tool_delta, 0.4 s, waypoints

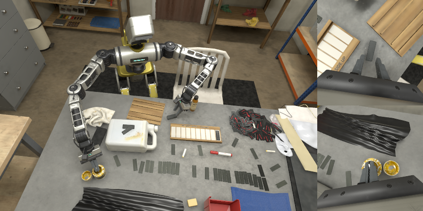R -287 1057 337, 28 81 -52, -88 0 -47, 1. L 170 1084 741, -32 94 -11, -33 0 95, 33. Base. Camera 1848, 4 81 59, 100 -4 0

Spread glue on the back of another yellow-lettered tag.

R501500498499499501499 L500500500500501499500 B500500500
